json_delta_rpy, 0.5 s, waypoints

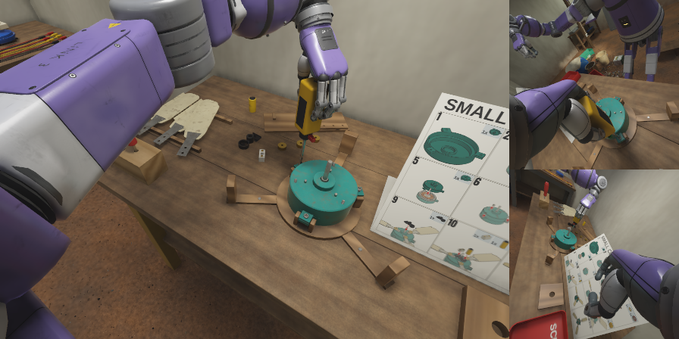R 463 -332 321, 0 0 -100, 61 79 0, 16, tips 17 25 106, 17 69 108, 6 44 74, -10 40 66. L 576 174 219, -2 1 -100, 56 83 0, 36, tips 15 -20 125, 21 -71 126, 4 -71 125, -12 -66 122. Base. Head 32 47. Camera 161 43 490, 58 36 -73, 53 -85 0

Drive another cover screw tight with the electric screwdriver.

{"right": {"position": {"x": -0.1, "y": 0.0, "z": 0.4}, "grip": 0.17, "thumb": {"thumb_x": -0.1, "thumb_y": 0.0, "thumb_z": -0.1}, "index": {"index_x": 0.0, "index_y": -0.1, "index_z": -0.1}, "middle": {"middle_x": 0.0, "middle_y": -0.4, "middle_z": -0.4}, "ring": {"ring_x": 0.0, "ring_y": 0.0, "ring_z": 0.1}}, "left": {"position": {"x": 0.6, "y": -2.2, "z": 9.3}, "rotation": {"roll": 0.1, "pitch": 0.2, "yaw": 40.3}, "grip": 0.22, "thumb": {"thumb_x": 1.0, "thumb_y": -27.2, "thumb_z": -7.5}, "index": {"index_x": -0.1, "index_y": 15.9, "index_z": -3.9}, "middle": {"middle_x": 0.0, "middle_y": 9.0, "middle_z": -2.0}, "ring": {"ring_x": 0.6, "ring_y": 3.5, "ring_z": -0.7}}, "base": {"forward": 0.2, "left": 0.1, "turn_left": 0.0}}
